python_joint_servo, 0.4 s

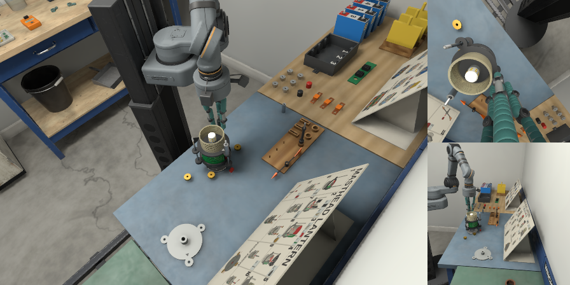R joints -4 79 13 122 -13 52 32, 293 -266 986, 0 0 -100, -87 50 0, 23. Torso joints 775. Base. Camera 513 -845 1667, -25 57 -78, 96 25 -12
arm.servo_j([-0.067, 1.372, 0.230, 2.138, -0.235, 0.906, 0.550])
arm.gripper.move(0.023)
torso.move(0.775)
base.move(0.000, 0.000, 0.000)

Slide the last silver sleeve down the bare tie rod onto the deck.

arm.servo_j([-0.054, 1.357, 0.187, 2.113, -0.259, 0.987, 0.529])
